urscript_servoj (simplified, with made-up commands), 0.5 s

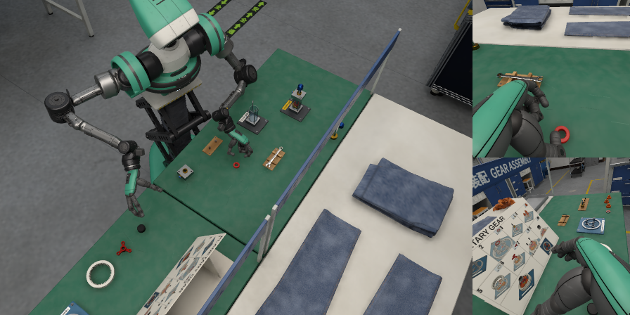R joints 57 98 -54 121 -139 54 -48, 526 -449 271, 70 26 -67, 34 -94 -2, 96, tips 15 -12 123, 21 106 124, 4 106 125, -13 107 122, -28 104 102. L joints 33 28 -59 116 -6 -86 115, 484 30 57, 36 -40 -84, -74 -67 0, 26, tips 16 -19 107, 16 -75 108, 6 -44 74, -10 -40 66, -21 -39 60. Torso joints 272. Base. Camera 1215 -637 1574, -41 36 -84, 65 76 2
right: servoj([1.0024, 1.7095, -0.9489, 2.1114, -2.4223, 0.9470, -0.8415])
right: rq_move(0)
right: set_thumb([0.015, -0.012, 0.123])
right: set_index([0.021, 0.106, 0.124])
right: set_middle([0.004, 0.106, 0.125])
right: set_ring([-0.013, 0.107, 0.122])
right: set_little([-0.028, 0.104, 0.102])
left: servoj([0.5743, 0.4856, -1.0261, 2.0165, -0.1055, -1.5037, 2.0045])
left: rq_move(186)
left: set_thumb([0.016, -0.019, 0.107])
left: set_index([0.016, -0.075, 0.108])
left: set_middle([0.006, -0.044, 0.074])
left: set_ring([-0.010, -0.040, 0.066])
left: set_little([-0.021, -0.039, 0.060])
set_torso([0.272])
set_base([0.000, 0.000, 0.0000])

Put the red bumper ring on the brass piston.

right: servoj([1.0018, 1.7098, -0.9498, 2.1112, -2.4230, 0.9454, -0.8407])
left: servoj([0.5543, 0.4385, -1.0456, 1.9622, -0.1574, -1.5189, 2.0490])
left: set_middle([0.006, -0.043, 0.075])
left: set_ring([-0.011, -0.040, 0.066])
left: set_little([-0.021, -0.040, 0.060])
set_base([0.000, 0.000, -0.0001])
